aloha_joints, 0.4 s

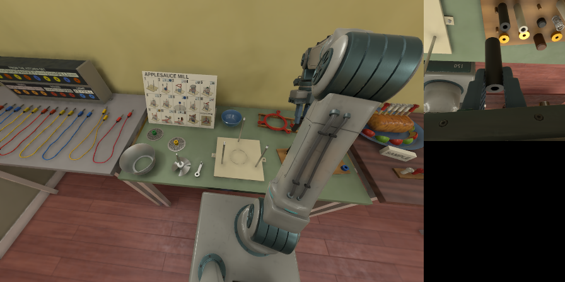R joints 12 23 -5 92 -11 90 -26, 455 -161 223, -47 -10 -88, 20 -98 0, 20. Torso joints 450. Base. Camera -4 159 651, 58 7 -81, 12 -99 0
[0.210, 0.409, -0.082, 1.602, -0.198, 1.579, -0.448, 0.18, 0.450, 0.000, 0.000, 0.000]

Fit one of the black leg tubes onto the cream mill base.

[0.054, 0.371, -0.012, 1.562, -0.143, 1.689, -0.278, 0.09, 0.450, 0.000, 0.000, 0.000]
